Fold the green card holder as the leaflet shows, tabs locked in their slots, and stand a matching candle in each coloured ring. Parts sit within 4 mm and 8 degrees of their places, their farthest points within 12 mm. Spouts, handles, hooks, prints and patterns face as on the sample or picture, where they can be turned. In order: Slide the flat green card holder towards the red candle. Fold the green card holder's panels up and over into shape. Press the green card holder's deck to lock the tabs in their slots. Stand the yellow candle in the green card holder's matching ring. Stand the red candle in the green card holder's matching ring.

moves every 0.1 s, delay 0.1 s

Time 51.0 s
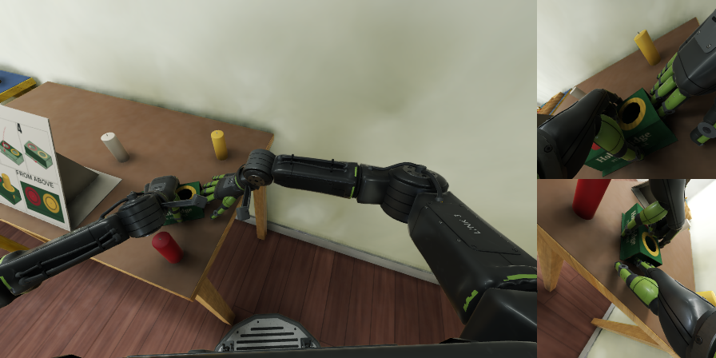C551 R478643340510599510403508521049t569588587i535646593m506658596r477648594l451623583e568584311 L440635338495598520525521405064t515507623i515399625m506457574r490460566l479461560e386590259

Ri501503493 Li501509502
Ri501503493m501489512
Ri501503493m501489513
Ri499500500
Ri499498503m502488514
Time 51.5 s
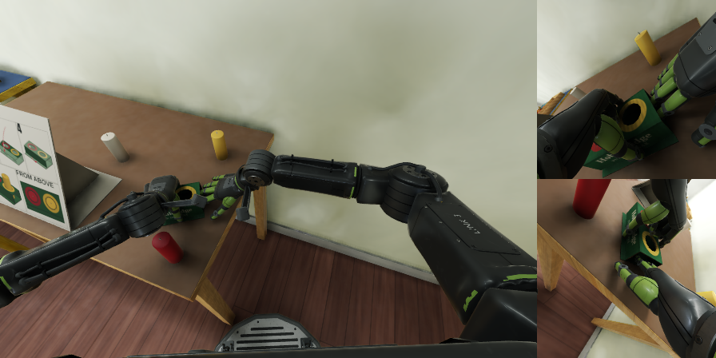C551 R478643340511599510403509521051t569588587i536649589m505658595r477648594l451623583e568584311 L440635339495598521525521405062t516507624i515403626m506457574r490460566l479461560e386590259

Ri499498504m502488515 Lm501499502
Ri500499501m502488515
Ri499499501m502488514
Ri499498502m502487514
Li500505501
hold
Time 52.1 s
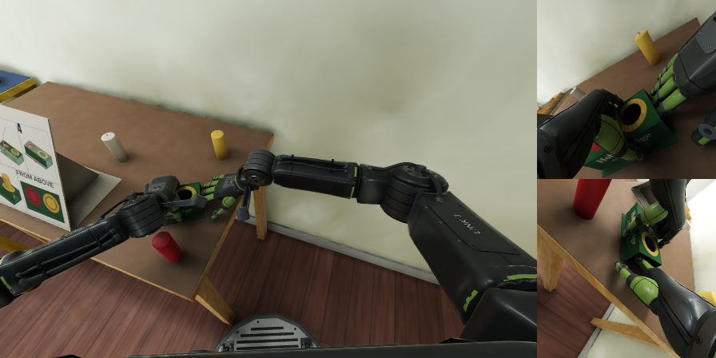C551 R478643340510599510403508521049t569588587i534646592m505658597r477648594l451623583e568584311 L440635339495598521525521405062t516507623i515403626m507456575r490460566l479461560e386590259

Rm503487514 Lt499498500m499500501
Li500505501
Ri500499502
Li501506501
hold
hold
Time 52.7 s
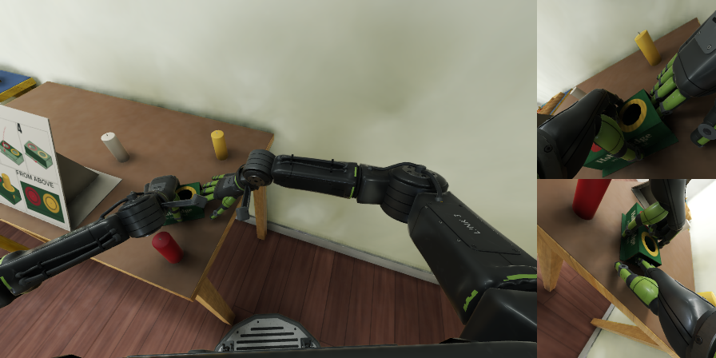C551 R478643340510599510403508521049t569588587i534646593m505657597r477648594l451623583e568584311 L440635339495598521525521405061t515507623i515404626m506457574r490460566l479461560e386590259

Rm503487515 Li500505501
hold
hold
hold
Li500506501
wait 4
Li500506501
Lm501499501
Lt500498500
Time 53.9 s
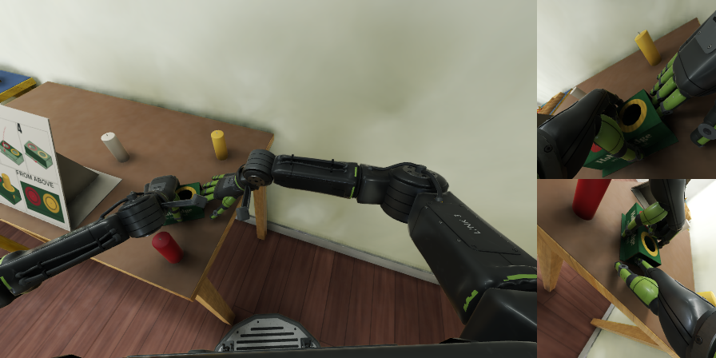C551 R478643340510599510403508521049t569588587i534646593m506657598r477648594l451623583e569585311 L440635339495598521525521405061t515507623i515405626m506457574r490460566l479461560e386590259

Ri499500501m502486514
hold
hold
Rm503487513 Li501506501
Lt501498500
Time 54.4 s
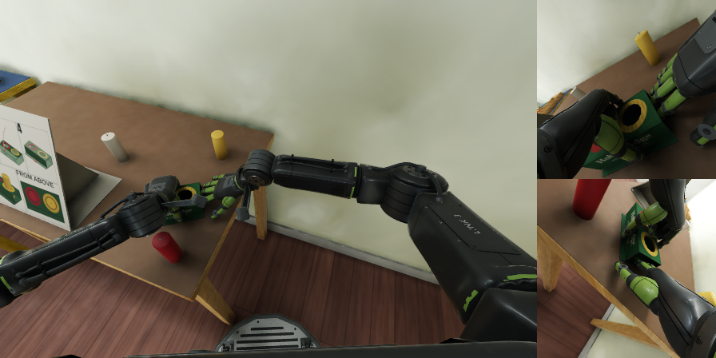C551 R478643340510599510403508521049t569588587i534646594m505657598r477648594l451623583e569584311 L440635339495598521525521405060t516506623i515406626m507456574r490460566l479461560e386590259

Lt501498501m499500502
Rm503487514
Ri500500499
Rm503488514 Lt501497500
Ri501501499 Li500504501
hold
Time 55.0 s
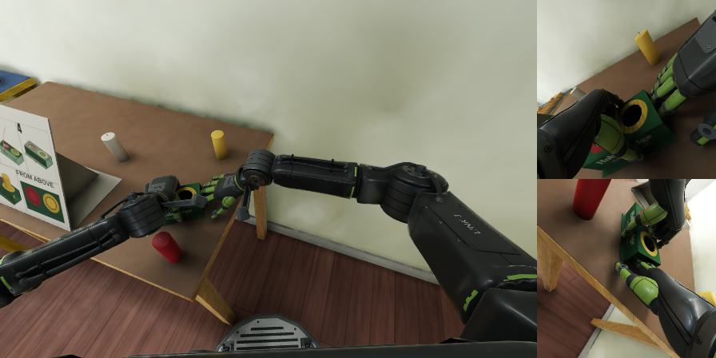C551 R478643340510599510403508521049t569588587i534646594m506657597r477648594l451623583e569584311 L440635339495598521525521405061t516508623i516408627m506457574r490460566l479461560e386590259

L501501500500500500500t501496502i500506502
Ri500500499 L501502501
Ri500500499 L501502501i499505501
Ri500500498 L501502502500500500500i500504501e500499503
Ri500502497 Lt501493502i500504501
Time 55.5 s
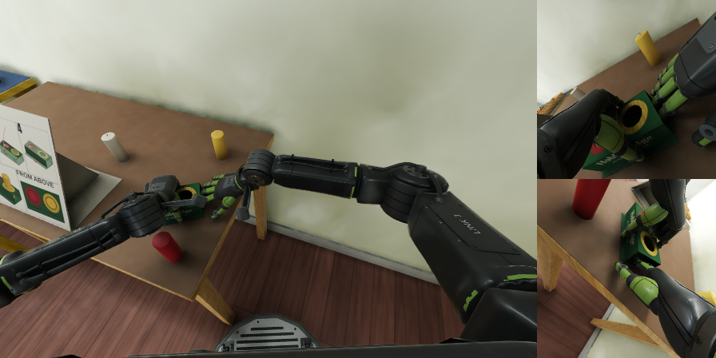C551 R478643340510599510403508521049t569588587i534646594m506657597r477648594l451623583e569584311 L440635339495598521525522406063t516510623i515406627m506456575r490460566l479461560e386590259

Ri501502496 Li500503501m499500500
Li499502500m500500499
Ri501501496 L501503500t500493502i500499500
Ri500501496m502487514 Lt500490502i500501500m501500498l500500499
Ri500502495 Lt500486503i501506501m500500497r500500497l500500497
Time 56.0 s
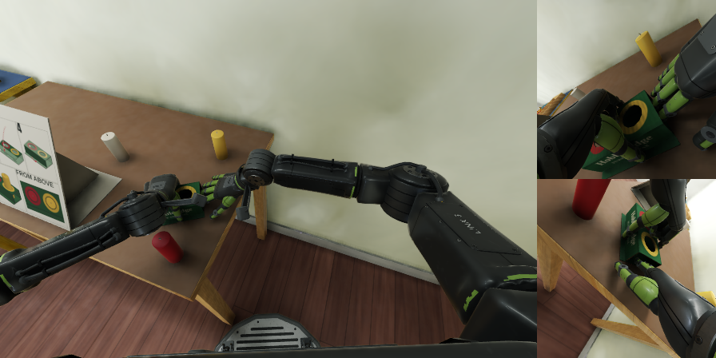C551 R478643340510599510403508521049t569588587i534646593m506657597r477648594l451623583e569584311 L440635340495597522525522406066t515510623i515403626m506456575r490460566l479461560e386590260

Ri501503494 Lt500483503i500511502m500500497l501500497
Ri501503493 Lt500485503i500510502m500500497r500500497
Ri501503493 Lt500487503i500509502m500500497r500500497l501499498
Ri500501498 Lt500488502i500508501m500500497l501499498
Ri500499501 Lm500500497r500500497l500500498
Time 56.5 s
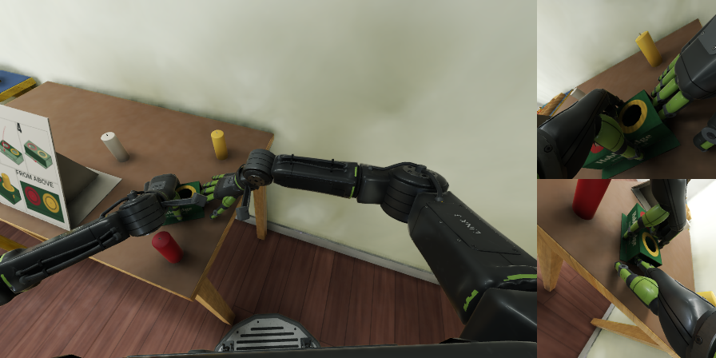C551 R478643340510599510403508521050t569588587i535647591m506657597r477648594l451623583e569584311 L439635340495597522525523406062t515507624i515403626m506456570r490460562l479461556e386590260

Ri500499502m502486515 Lt500486502i500512502m500500497r500500497l500500498
R505501498 Lt500488502i500511502m500500497l500500498
R505495498i500501499 Lt500490502i500509502m500500497r500499497l500499498
R506491499 Lt500491502i500507502m500500497l500499498
R508491500i499500500m502490511 Lt500492501i500506501
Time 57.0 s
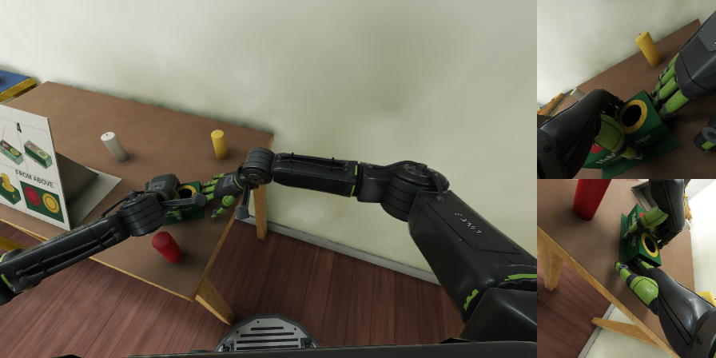C551 R478641340512599510403509521048t569588587i535646593m506654601r477648594l451623583e569583311 L440635340495597522525523406061t515506624i515403626m506456565r490460558l479460553e386590260

R518492502i500500501m501494506 Li500505501m500499498r500499499l500499499
R527491504499498498500m500501499
R526481501500494498500m499507492 Lt501493502i500504501r500499499
R519470495500491498500m498510489 Lt501496501i500502500m500500501r499499500
R506467490499489498500m498509490e506479506 Lt501497501i500501500m500500502r499499501l500500501
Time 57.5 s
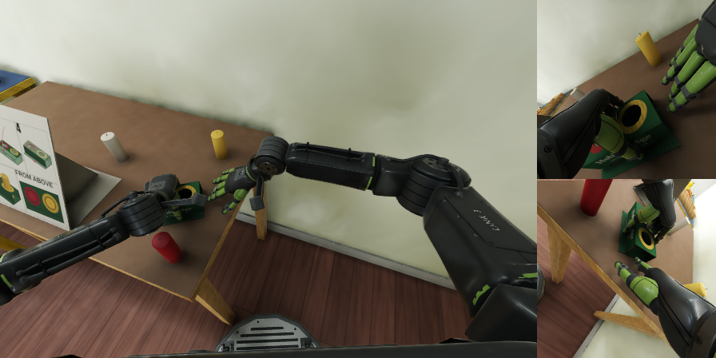C551 R488635341515598510402513517044t569588587i534645594m507648608r477648594l451623583e576579311 L439635340494597522525523406062t515506624i515403626m506455563r490458557l478459551e386590260

R494471488499489498500 Lt501496501m500501503r500500502l501501502
R483482487499491497500 Li501503501
R476493488499494497500 Lt501494502i501504501
R480500492 Li500504501
R491502496 Lt501493501i500507501
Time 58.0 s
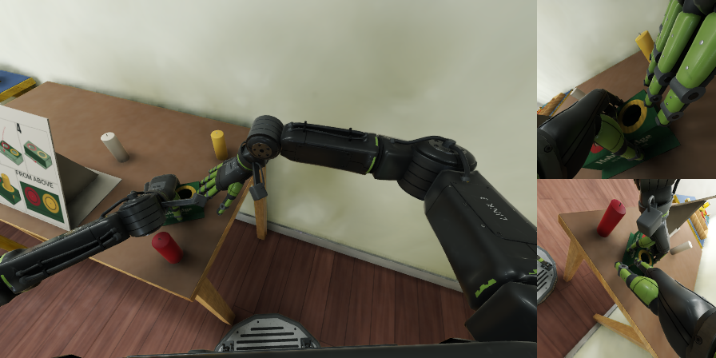C551 R483624335517598511402517499048t569588587i534645595m506657598r477648594l451623583e571572315 L439635340495597522525522406063t515507624i515402626m506456566r490458558l479459553e386590260

R499502498500500500500 Lt500491501i500511502m500499499r500499499l500499499
Lt500488502i500515503m500499498r499499498
Lt501490502i500506501l500499498
Lt501494502i500503501m500500498
Lt501496501i500501500m501500500
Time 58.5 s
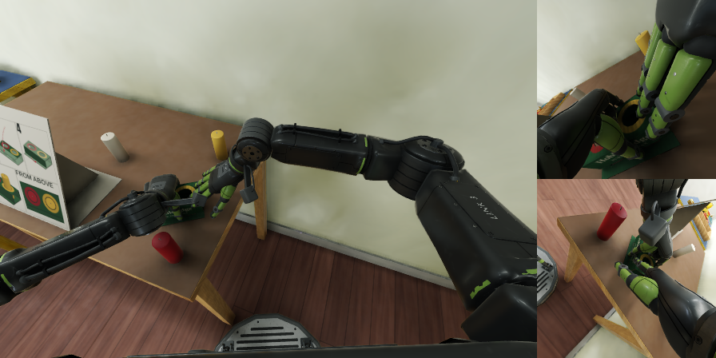C551 R481624334518598511402518499048t569588587i534645595m506657598r477648594l451623583e569573315 L440635340495598521525522406061t515506624i515404627m506455564r490457557l478458552e386590260

R501499500 Lt500497501i500500501m500500501r500500501l500501501
Li500505501m500501503r500501502l501501502
Lt500496501m500501502
R501503499 Lt500493501i500512502
R501508498 Lt501486502i500516503m500500499r500499499
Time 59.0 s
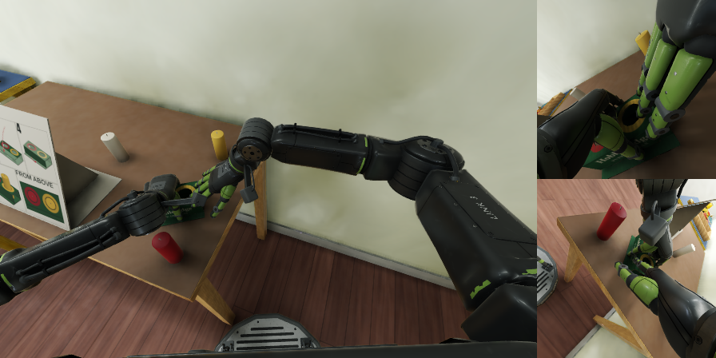C551 R481624334518598511402518499048t569588587i534645595m506657598r477648594l451623583e569573315 L439635340495598521525522406065t515508624i515401626m506456566r490458558l479459553e386590260

R501511497 Lt501484503m500499498r500499498l500499499
R501510498 Lt501486503i501511502l500499498
R501506500 Lt500489502i500508501m500499498r500499498
R501504500m501499501 Lt500492501i500507501
L501501498t500496501i500504501m500501500r500500501
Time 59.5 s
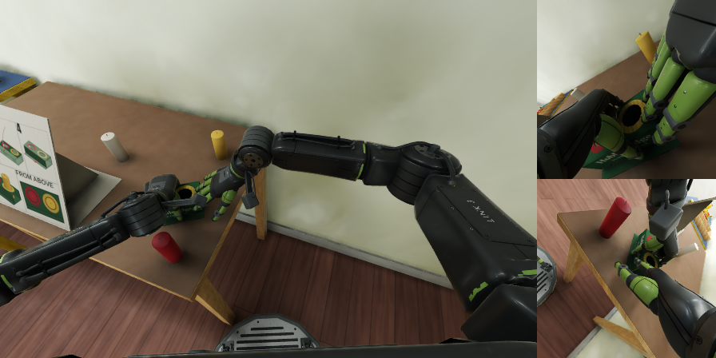C551 R481629334517598511401517499049t569588587i534645595m505658596r477648594l451623583e569575314 L439635340494597522525523406062t515506624i515403626m507455564r490457557l478458551e386590260

Rm501498502 L501499498t500501500i500501500m500500501l500500501
Rm500499501 Lt500503500i500498500m500500501
R501501499
Rm499500499
R502500499
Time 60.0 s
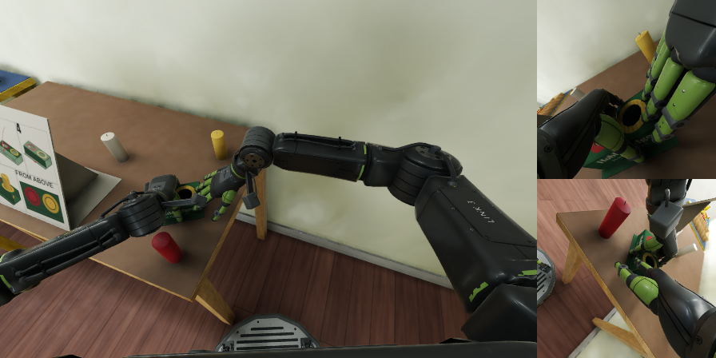C551 R480629334516598511401516499048t569588587i534645595m506657598r477648594l451623583e570576314 L440635339495598521525522406068t515511623i515401626m507455564r490457558l478458552e386590259

hold
Rm500500498 L501498500
Rm500501498
Rm500501496 Lt501498501
Rm500502495
hold
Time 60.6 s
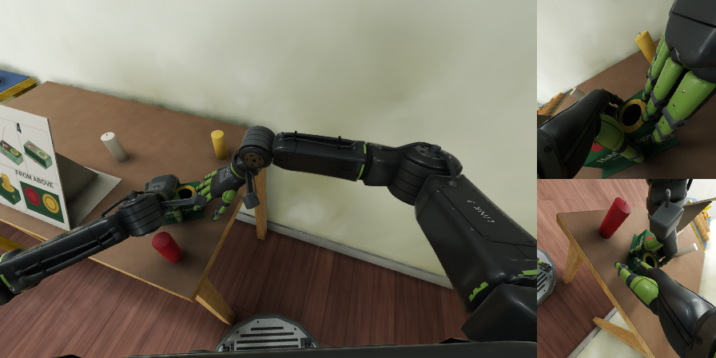C551 R481629334516598511401517499049t569588587i534645595m505658597r477648594l451623583e570575314 L440635339495598521525522406068t515511623i515401626m507455564r490457558l478458552e386589260

Rm501499500
Rm501499501
Rm501499502 Li500501500
Rm501499502 L502499499
Rm501499504 Li500502500
Rm501497505 Lt500499500i500503500
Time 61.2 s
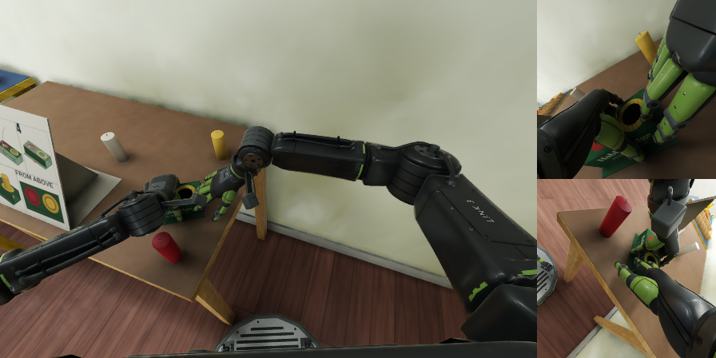C551 R481629334518598511402518499049t569588587i534645595m505659593r477648594l451623583e569575314 L440635339495598521525522406067t516509624i515400625m507455564r490457558l478458552e386590259

Rm501496506 Li500504501
Lt500501500i501505501
Rm501497505 Li501506502
Li501506501
Rm501496505 Li500507501
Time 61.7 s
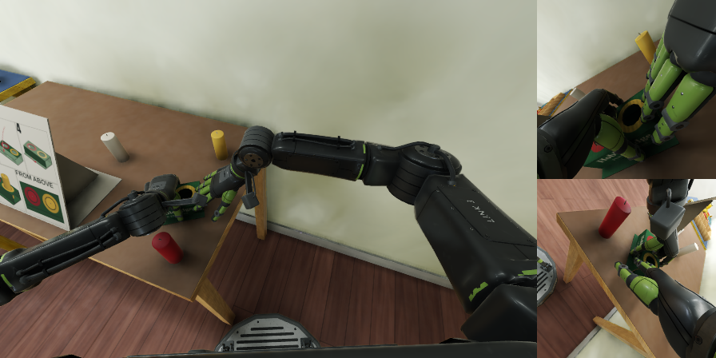C551 R481629334517598511401517499049t569588587i534645595m506658596r477648594l451623583e569575314 L440635339495598521525522406065t516509624i515404626m507455564r490457558l478458552e386590260

Li500508501
Lt499499500i500507501
Li500507501
Li500508501
hold
Rm499497504 Li501507501
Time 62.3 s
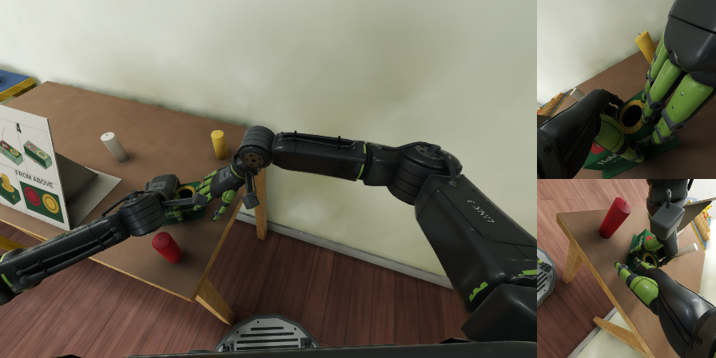C551 R480629334516598511401517499048t569588587i534645595m507657598r477648594l451623583e570575314 L440635339495598521525522406064t515511623i515409627m507455564r490457558l478458552e386590260

Lt500498501
Lt499498501
hold
Rm499497504 Lt500496501
R502504499 Lt500494501
R504511500
R507519500 Lt499496501
R509523500
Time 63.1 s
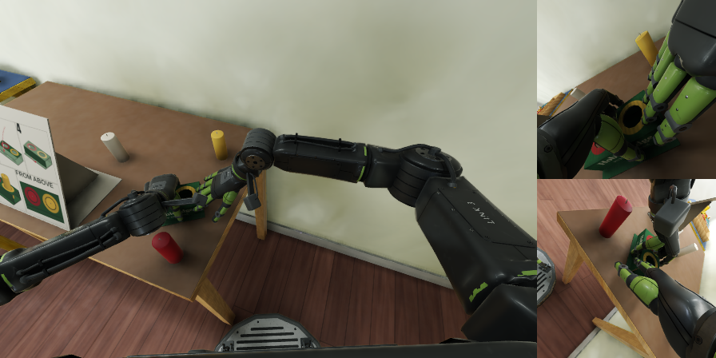C551 R481630334515598512401515499050t569588587i534645595m507660594r477648594l451623583e570576314 L440635339494598521525522406061t515508624i515409627m507455564r490457558l478458552e386590260

R508523500m498492511
Rm498489516 Lt500497500
R501510499m498486521
R496501498m498483525r501499501 Lt501497500
R493494497m498481526
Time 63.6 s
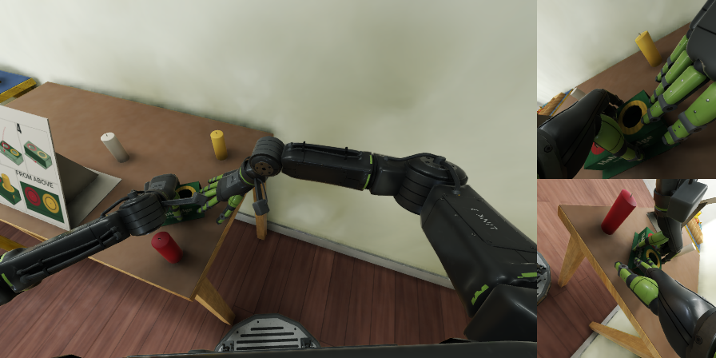C551 R482634335510599512401510499052t569588587i534645595m506664586r476647594l451623583e573580312 L439635340494598521525522406060t515507624i515409627m507455564r490457558l478458552e386590260

R492490497m498482523e481485509
R494488497m498484518
R499485498
R503482499m499492508
R504486500m500497502
